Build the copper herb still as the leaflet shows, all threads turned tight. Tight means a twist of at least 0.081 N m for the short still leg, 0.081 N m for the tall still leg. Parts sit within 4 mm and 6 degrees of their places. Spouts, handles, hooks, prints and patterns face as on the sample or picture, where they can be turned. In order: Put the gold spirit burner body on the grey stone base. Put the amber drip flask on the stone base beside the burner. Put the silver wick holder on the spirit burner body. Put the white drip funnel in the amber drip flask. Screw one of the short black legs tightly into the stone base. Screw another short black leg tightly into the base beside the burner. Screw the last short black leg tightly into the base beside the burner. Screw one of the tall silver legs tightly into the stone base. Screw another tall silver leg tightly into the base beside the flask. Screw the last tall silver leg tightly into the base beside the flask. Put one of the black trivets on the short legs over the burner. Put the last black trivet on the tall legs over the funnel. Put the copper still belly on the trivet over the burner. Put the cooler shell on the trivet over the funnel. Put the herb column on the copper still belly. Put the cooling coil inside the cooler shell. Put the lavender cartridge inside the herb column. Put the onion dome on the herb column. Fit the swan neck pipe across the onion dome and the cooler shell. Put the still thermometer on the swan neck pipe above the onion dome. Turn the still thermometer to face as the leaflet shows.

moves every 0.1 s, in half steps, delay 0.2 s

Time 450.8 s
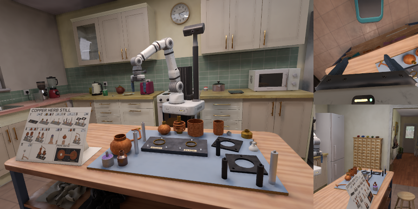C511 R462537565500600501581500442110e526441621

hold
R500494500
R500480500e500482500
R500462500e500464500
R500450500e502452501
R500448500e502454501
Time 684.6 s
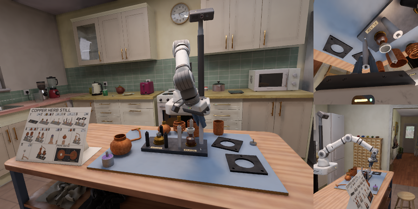C511 R547564420535590524445499583018e537470489

hold
hold
hold
hold
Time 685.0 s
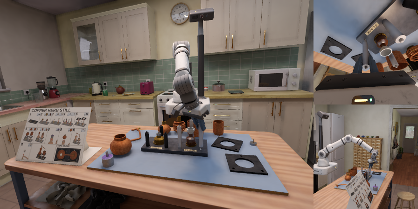C511 R547566420535591524444499583018e536472488

hold
R500504500
R500508500
R500510500
R500508500
R500508500
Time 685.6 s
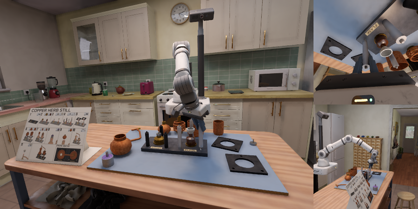C511 R547567420535591524444499583018e536472488

R500508500
R500510500
R500508500
hold
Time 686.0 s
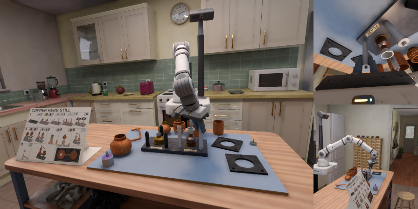C511 R547569420535591524444499583018e536473487

R500502500
hold
hold
R500502500500500500517
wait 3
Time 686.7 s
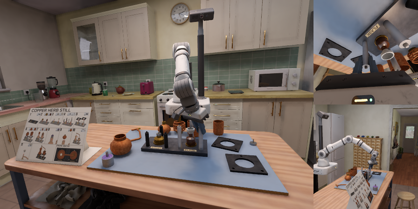C511 R547570420535591524444499583018e536474487

hold
hold
hold
hold
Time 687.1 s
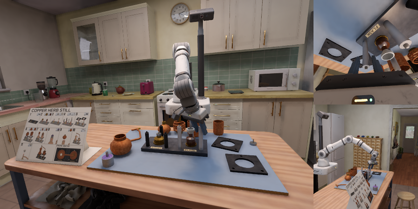C511 R547571420535591524444499583035e536474487

R500500500495500507500
R498500499487500518500
R498498499477498533500
R497496498468494546500
R495496497467474543500
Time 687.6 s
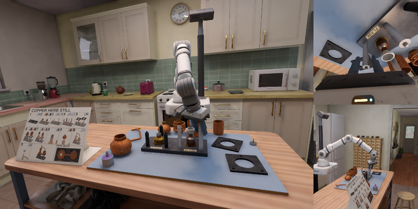C511 R546571420527594519444500583035e538471488

R497498498475444529500
R497502498485422514500
R498504499494414505500
R500504500499422502500
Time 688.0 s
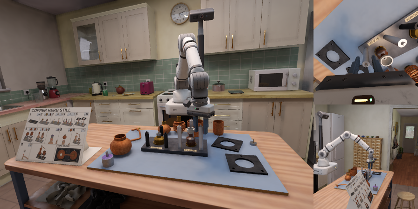C511 R546571419501600502424500565035e546461495

R502504501500442500500
R500502500500466500500
hold
hold
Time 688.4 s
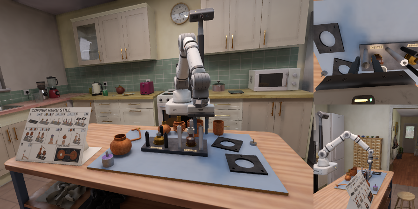C511 R546571419500600500403499524035e546460495

R500500500500500500500
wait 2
R500500503500502500476
R500500503500512500500
R500498500500550500500
R500498500500592500500
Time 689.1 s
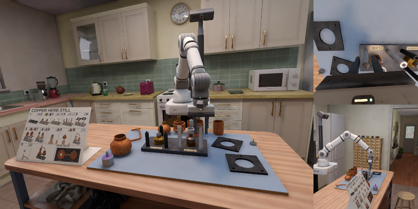C511 R546571419499600500402499519035e546460495

R500500500500614500500
R502500501500618500500
R502500501500618500500
R502500501500620500500
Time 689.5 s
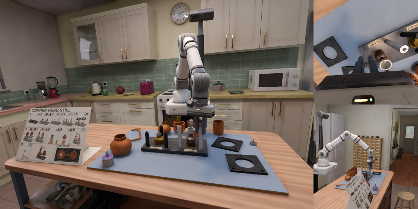C511 R545571419499600500425499567019e546460496

R503500500500620500490
R503500500500620500500
R503500500500618500500
R501500498500618500500
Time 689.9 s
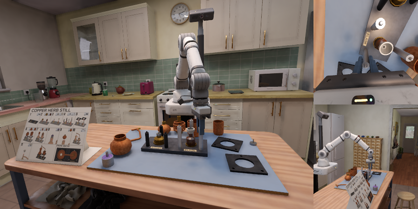C511 R545571419499600500500500600018e546460496

R501500498500620500500
R501500498500620500500
R501500498500620500500
R501500498500620500500
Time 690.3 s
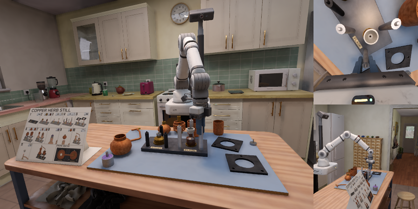C511 R545571419500600500575500566018e546460495

R501500498500618500500
R501500498500618500500
R501500498500620500500
R501500498500620500500
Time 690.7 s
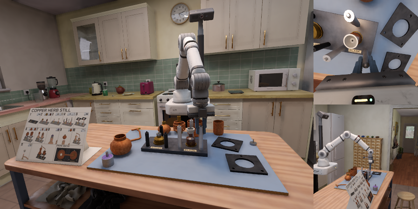C511 R546571419500600500599500488018e546460495

R501498498500618500500
R498498499500618500500
R498498499500620500500
R500498500500620500500
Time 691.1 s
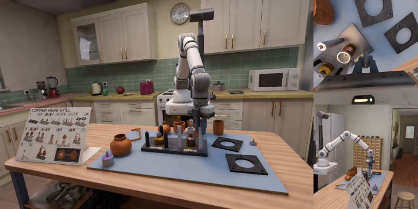C511 R546571419500600500557501418018e547460495

R500498500500620500500
R500498500500620500500
R500498500500620500500
R500498500500618500500
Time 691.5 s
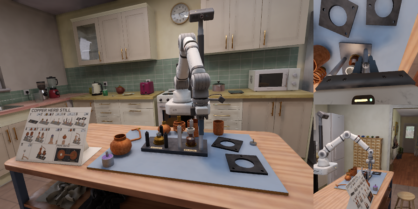C511 R546572419500600500476500403018e547460496

R500498500500618500500
R500498500500612500500
R500498500500572500500
R500498500500530500500
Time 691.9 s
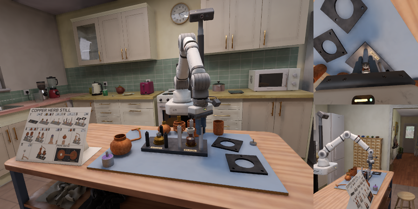C511 R546572419500600500412500453018e547460495

hold
hold
R500498500500490500510
R500498500500474500507
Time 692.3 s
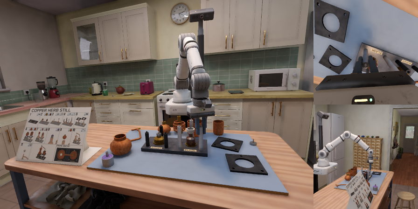C511 R546572419500600500401500484018e546460495

R500498500500434500500
R500498503500398500500
R500500503500378500500
R500500500500374500500
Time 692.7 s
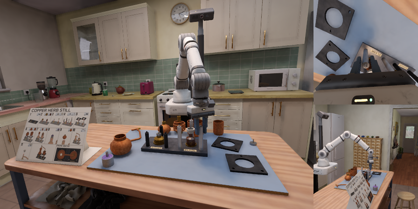C511 R546571419499600500407500463027e546460495

R500500500500372500500
R500500500500372500500
R500500500500374500500
R500500500500374500500
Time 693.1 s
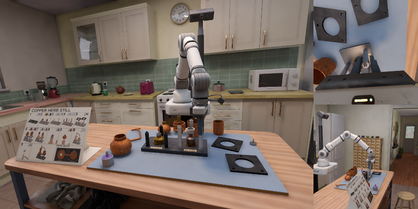C511 R546571419499600500469500405025e547460496

R500500500500374500500
R499500502500374500500
R499498502500372500500
R500498500500372500500
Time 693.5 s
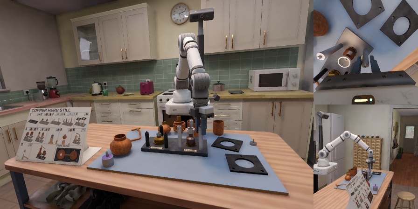C511 R546572419500600500555500416025e546460495

R502500501500374500500
R502500501502374501500
R500500500502372501500
R500498500500372500500
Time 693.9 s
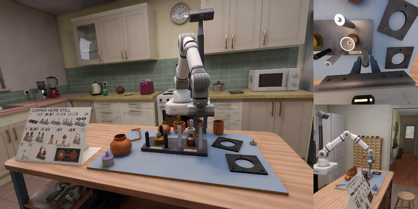C511 R546571419500600500600500491025e546460496

R500500500500374500500
R500500500500374500500
R500500500500374500500
R500500500500374500500
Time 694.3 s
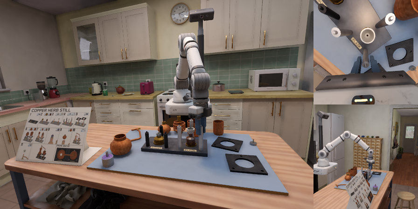C511 R546571419499600501569500573025e546460495

R499498502500374500500
R502498501500372500500
R500500500500372500500
R500500500500374500500
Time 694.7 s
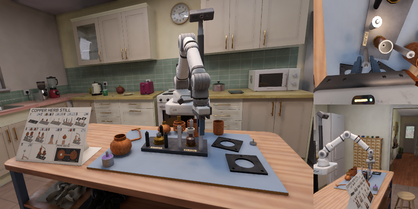C511 R546571419499600501487499599025e547460495

R499500502500374500500
R500498500500382500500
R500500500500422500500
R500500500
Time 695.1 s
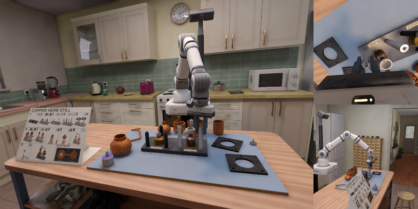C511 R546571419499600500420499560025e547460495

R500500500500494500500
hold
hold
R500500503500510500485
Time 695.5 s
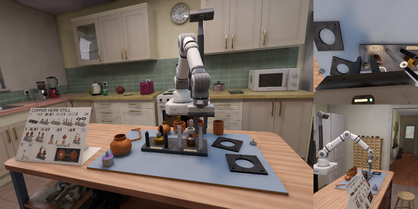C511 R546571419499600500402499519025e547460495

R500500503500526500500
R500498500500566500500
R500498500500602500500
R500500500500622500500
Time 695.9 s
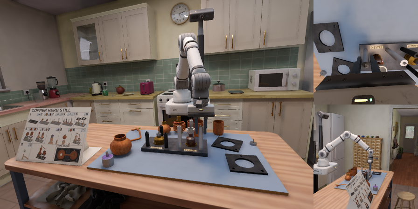C511 R546571419499600500404499526025e547460495

R500500500500626500500
R500498500500628500500
R500498500500628500500
R500498500500626500500
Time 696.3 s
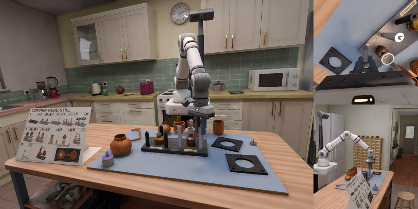C511 R546571419499600501451499587018e546460495

R500498500500626500500
R500498500499626502500
R500498500499628502500
R500498500500628500500
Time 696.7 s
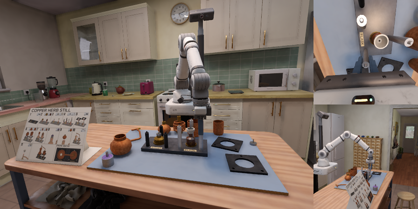C511 R546572419500600501537499593018e546460495

R500498500500626500500
R500498500500626500500
R500498500500626500500
R500498500500628500500
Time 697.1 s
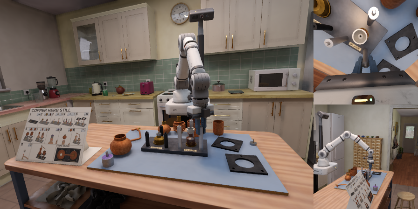C511 R546572419500600501596500528018e546460495

R500498500500628500500
R500498500500628500500
R500498500500626500500
R500498500500626500500
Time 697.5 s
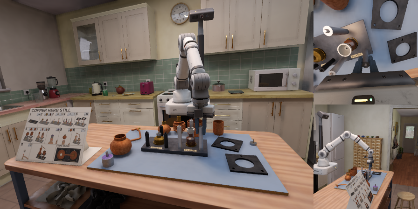C511 R546572419500600500582501442018e546460495

R500498500500626500500
R500498500500628500500
R500498500500628500500
R500498500500626500500
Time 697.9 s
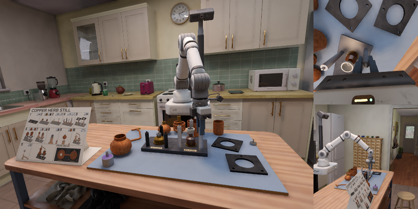C511 R545572419500600500506500400018e546460495

R500498500500626500500
R500498500500626500500
R500498500500620500500
R500498500500578500500
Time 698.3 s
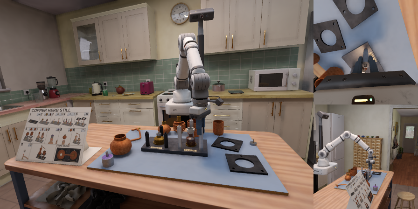C511 R545572419500600500426500433018e546460495

R500496500500532500500
hold
hold
R500496500500490500510
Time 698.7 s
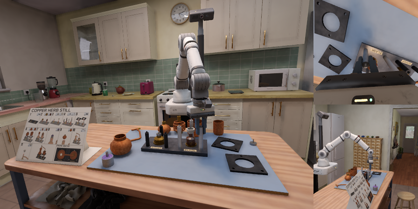C511 R546572419500600500401500484018e546460495

R500496500500474500507
R500498500500434500500
R502502501500398500500
R502502501500378500500
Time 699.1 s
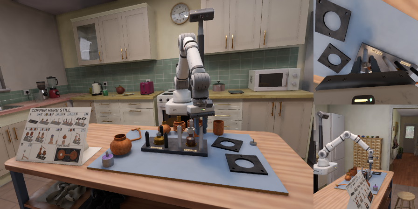C511 R545571419499600500403500476028e546460496

R502500501500374500500
R500498500500372500500
R500500500500372500500
R499500502500374500500
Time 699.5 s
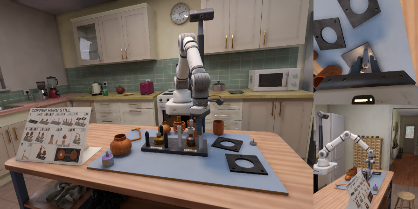C511 R546571419500600500448500414025e547460496

R499500502502374501500
R500498500500374500500
R500500500500374500500
R500500500500374500500
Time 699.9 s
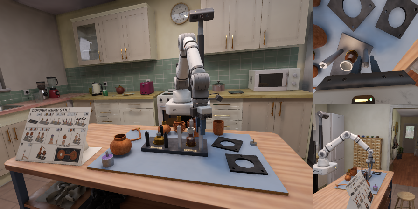C511 R546571419499600500535500406025e546460496

R500500500500372500500
R500498500500372500500
R499500502500374500500
R499500502500374500500
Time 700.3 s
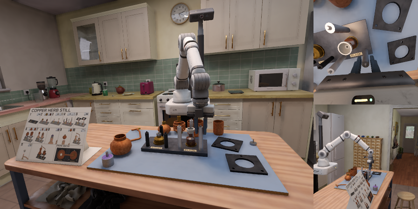C511 R546571419500600500595500469025e546460495

R500500500500372500500
R500498500500372500500
R502498501499374502500
R502500501499374502500
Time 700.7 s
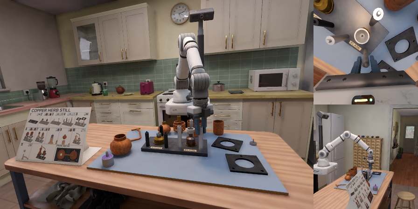C511 R545572419500600500589500545025e546460495

R500500500500374500500
R500500500500372500500
R500500500500372500500
R502498501500374500500
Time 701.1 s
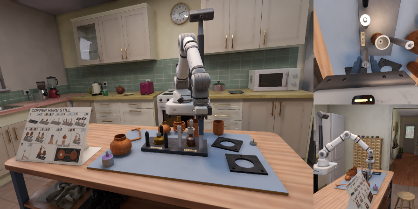C511 R546571419500600500509500600025e546460495

R500498500500374500500
R500500500500374500500
R500500500500382500500
R500500500500422500500
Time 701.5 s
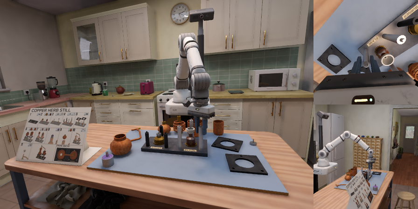C511 R546571419500600500436499577025e546460495

hold
hold
R499498502500500500500
hold
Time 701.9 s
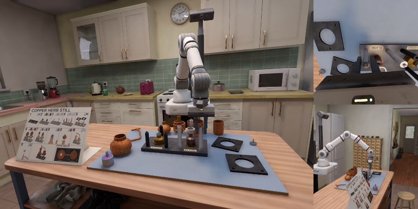C511 R546571419500600501402499519025e546460495

hold
R500500500500510500485
R500500500500526500500
R500500500500564500500
R502500501500602500500
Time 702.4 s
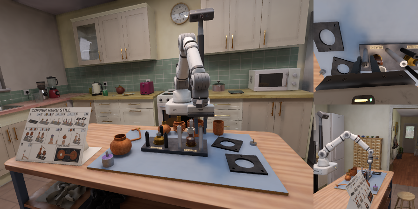C511 R545571419500600501403499523025e546460495

R502500501500622500500
R502500501500626500500
R502500501500628500500
R502500501500628500500
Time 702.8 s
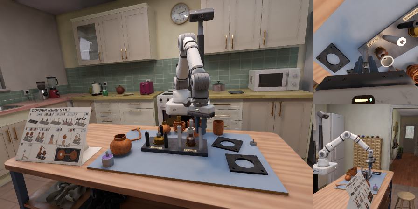C511 R545571419500600500441499581018e546460495

R501500498500626500500
R501500498500626500500
R501500498500628500500
R501500498500628500500
